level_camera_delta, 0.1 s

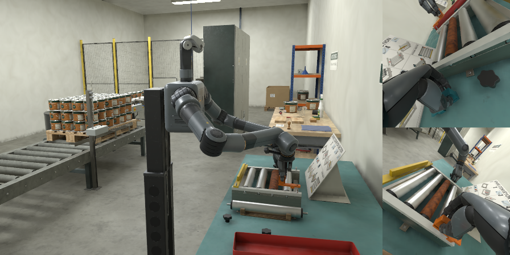R 426 520 1423, 0 100 0, 30 0 95, 14, tips 17 31 124, 25 62 125, 6 61 125, -14 43 56. L 532 624 1834, 13 99 3, -20 0 98, 15, tips 16 -31 123, 25 -62 124, 6 -63 124, -14 -43 56. Base. Camera 666, 0 19 98, 100 1 0

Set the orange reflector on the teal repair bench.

R500500500500500500486t500508498i500497499m500496498r500499500 L500501500500500500502t500501500i500499500m500497500r500501501 B500500500
